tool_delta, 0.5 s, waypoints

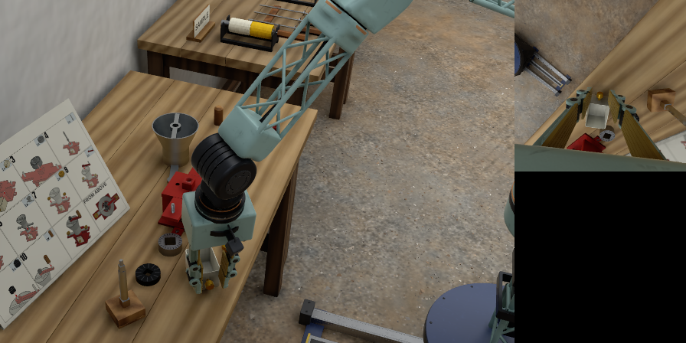R -33 1018 948, -6 99 16, -94 0 -33, 43. Camera 1078, 4 61 79, 100 -6 0

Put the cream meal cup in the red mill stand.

R500500531500500500500
